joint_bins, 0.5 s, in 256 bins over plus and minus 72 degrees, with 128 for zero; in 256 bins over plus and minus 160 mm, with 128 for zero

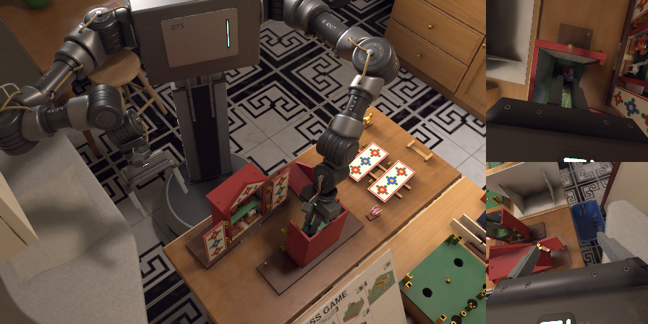R joints 87 45 -76 134 -81 -35 -28, 542 -205 341, 67 24 -71, 34 -94 0, 110. L joints 97 23 -126 83 -40 7 -96, 638 179 169, 21 -24 -95, -92 -37 -11, 15. Torso joints 822. Base. Camera 1151 -151 1314, -56 15 -82, 27 96 -1

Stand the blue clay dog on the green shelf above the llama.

128 128 128 128 128 128 128 255 127 121 126 113 122 146 125 22 128 128 128 128
